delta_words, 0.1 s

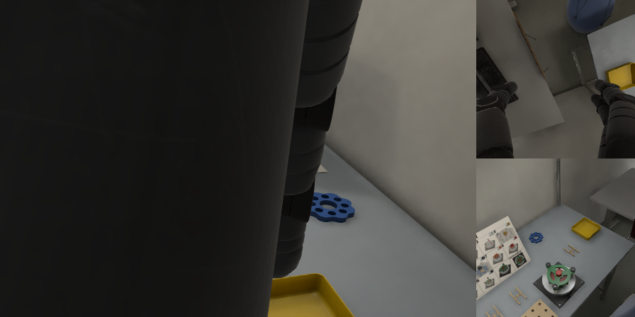R -3 100 83, 0 100 0, 14 0 99, 143, tips 0 -84 177, 15 82 179, -15 82 179. Base. Camera 450, 3 41 91, 100 -8 0

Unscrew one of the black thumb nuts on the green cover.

R left 5 down 17 near 5 cw 18 close 16t500509499i500490499m500490499 B500500500
